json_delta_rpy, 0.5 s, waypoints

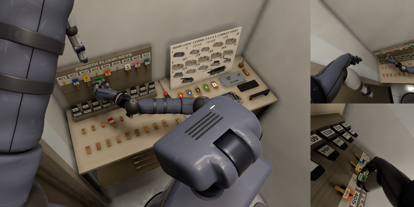R 695 -129 229, 91 -42 1, 42 91 0, 12, tips 15 28 125, 15 67 126, 6 45 65, -10 42 58, -22 41 52. L 413 49 762, 0 0 -100, -100 0 0, 96, tips 15 12 123, 21 -106 124, 4 -106 125, -13 -107 122, -28 -104 102. Base. Camera 53 176 1061, 37 -40 -84, -73 -69 1

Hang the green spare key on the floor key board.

{"right": {"position": {"x": 8.1, "y": -5.4, "z": -0.7}, "rotation": {"roll": -0.7, "pitch": -1.4, "yaw": 0.0}, "grip": 0.00, "thumb": {"thumb_x": 0.5, "thumb_y": 8.9, "thumb_z": -2.0}, "index": {"index_x": 1.0, "index_y": -8.9, "index_z": -2.0}, "middle": {"middle_x": 0.0, "middle_y": 0.0, "middle_z": -0.1}, "ring": {"ring_x": -0.2, "ring_y": -0.6, "ring_z": 0.4}, "little": {"little_x": 0.3, "little_y": 0.0, "little_z": -0.1}}, "left": {"position": {"x": -0.4, "y": -0.4, "z": 0.1}}, "base": {"forward": 0.1, "left": -0.1, "turn_left": 0.0}}
